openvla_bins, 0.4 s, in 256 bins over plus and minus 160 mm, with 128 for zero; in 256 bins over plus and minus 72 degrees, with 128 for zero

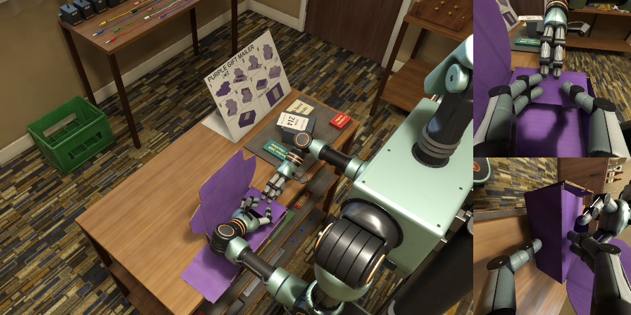R 117 146 1356, -52 85 -1, -34 -22 -92, 41, tips 0 -25 145, 12 30 147, -12 36 146. L 83 165 1299, 52 -30 80, 82 44 -37, 30, tips 0 24 145, 12 -24 146, -12 -22 146. Base. Camera 2010, 0 -64 -77

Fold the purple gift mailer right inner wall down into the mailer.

129 129 132 115 120 136 39 128 130 127 128 125 128 128 125 128 134 140 155 128 128 128 61 128 128 128 128 128 128 128 127 128 128 128 128
